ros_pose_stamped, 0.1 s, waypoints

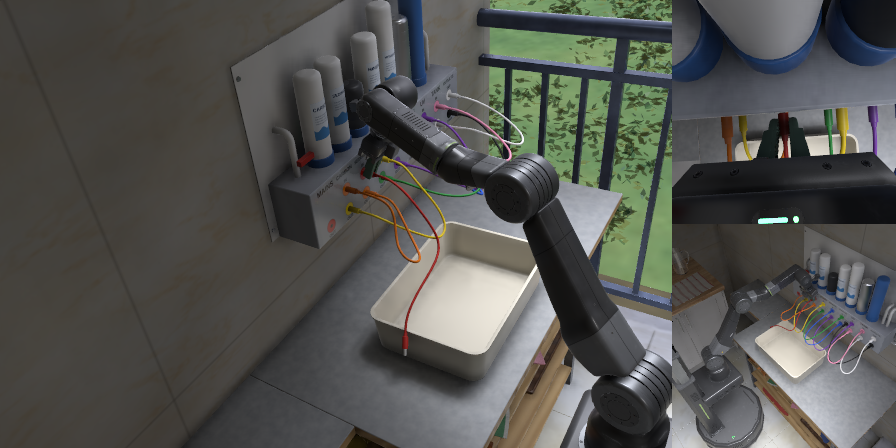R 728 -200 1188, 38 0 -92, 0 -100 -1, 12. Base. Camera -32 890 1992, 52 -63 -58, -82 -55 -13
pose: {position: {x: 0.7283, y: -0.2001, z: 1.1884}, orientation: {x: -0.981, y: 0.001, z: -0.196, w: 0.003}}
gripper: {position: 0.0125}
base: {forward: 0.0000, left: 0.0000, turn_left: 0.000}

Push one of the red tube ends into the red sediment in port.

pose: {position: {x: 0.7446, y: -0.1997, z: 1.1886}, orientation: {x: -0.975, y: 0.000, z: -0.222, w: 0.000}}
gripper: {position: 0.0000}
base: {forward: -0.0003, left: 0.0000, turn_left: 0.000}
